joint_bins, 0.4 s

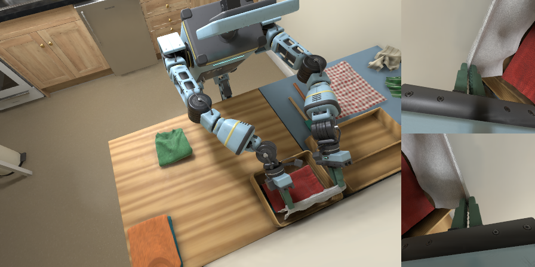R joints 126 4 -97 40 51 -40 -27, 862 -78 967, 88 6 -47, 47 -11 88, 5. L joints 125 12 -94 45 51 -39 -29, 864 134 965, 88 -7 -48, -48 -14 -86, 6. Torso joints 325. Base. Camera 847 -376 1704, -45 13 -88, 36 93 -5

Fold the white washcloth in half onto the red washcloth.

125 133 130 138 134 120 124 16 125 133 129 138 134 121 125 17 128 128 128 128
